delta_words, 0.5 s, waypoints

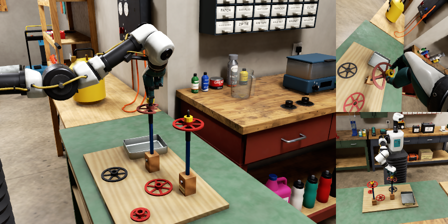R -69 338 1037, 0 100 0, -26 0 96, 12, tips 16 28 124, 15 64 126, 6 45 63, -10 42 56, -22 42 51. Base. Camera 650, 0 35 94, 100 1 0

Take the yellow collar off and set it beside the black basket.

R right 1 up 14 near 2 tipaway 0 close 12t499517495i503482494m500500500r500499501l501499501 B500500500
